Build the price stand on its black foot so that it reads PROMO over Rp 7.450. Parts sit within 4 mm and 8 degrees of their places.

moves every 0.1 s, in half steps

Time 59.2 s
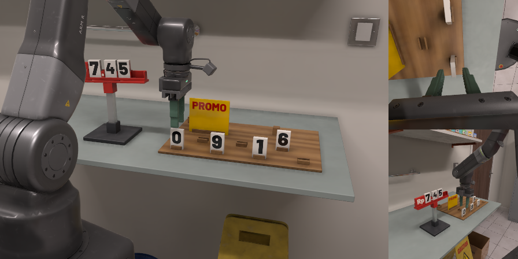C520 R491584498500600500475500403036e451464440

hold
hold
hold
R498498498
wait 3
R498516498
R498534498
R500542498500502500500
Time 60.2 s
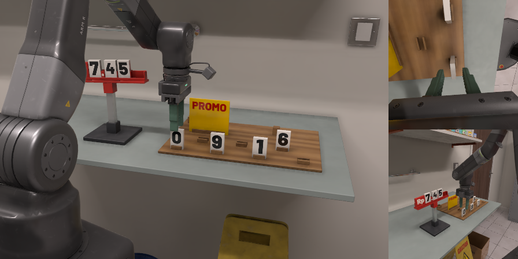C520 R491587498500600500475500403036e452465443

R500536498
R500522498
hold
hold
R500498498502500500464
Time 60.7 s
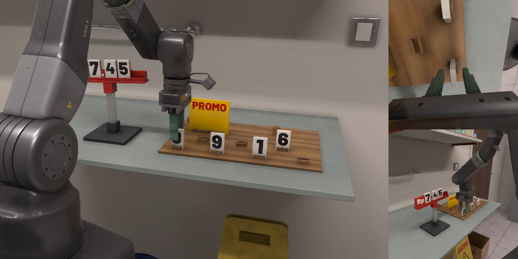C520 R491593498500600500474500403036e453467446

hold
hold
hold
hold
hold
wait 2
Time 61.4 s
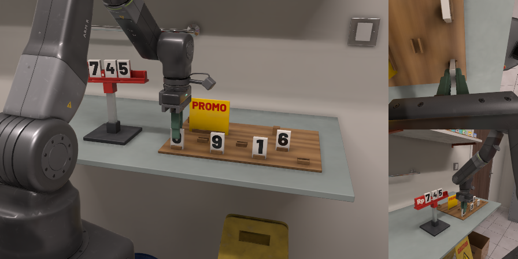C520 R491593498500600501474501403009e453467446

R498480498
R498458498
R490438502
R481424506500500498500
R470414514
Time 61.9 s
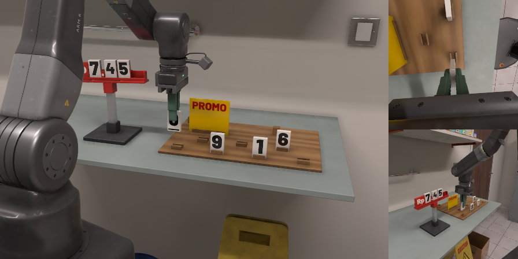C520 R488578499501600501474501403009e449463438

R461412518498500498500
R453414522498500498500
R450416524500500498500
R450416524500500498500
R448418525500500498500
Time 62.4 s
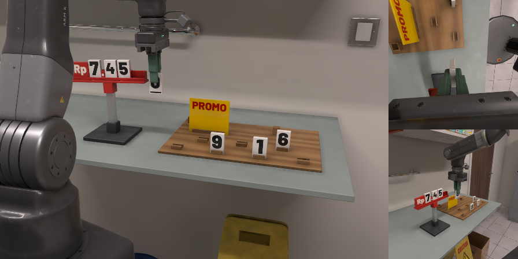C520 R475555506503600500474501403009e442458429

R447420529498500498500
R448426535498500498500
R456450543500500498500
R465476548
R478500541500500500500
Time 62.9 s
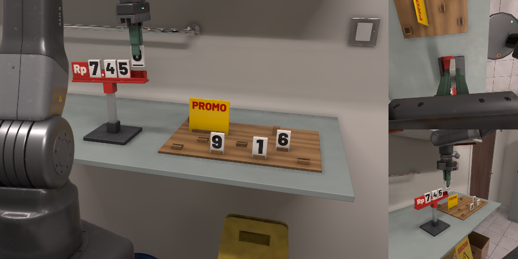C520 R463541517505600499474500403009e437459430

R491512526
R498508513
R500502502
hold
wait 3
R501498496
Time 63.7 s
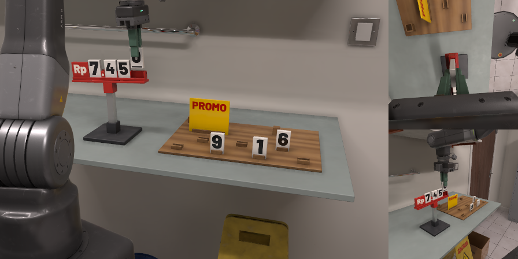C520 R462543520505600499474500403009e437460434

hold
hold
hold
R500504498
R498508498
R500512498
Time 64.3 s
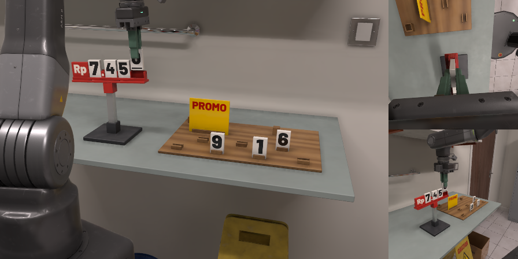C520 R462544520505600499474500403009e437460434

R502514498
R502516498
R500514498
hold
hold
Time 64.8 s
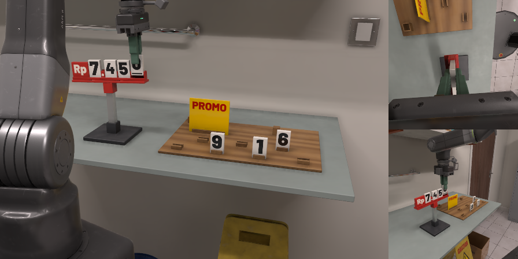C520 R462548520505600499474500403009e437460436

hold
R502506498
R502514498
R502516498
R499514496500500498517
R500508498
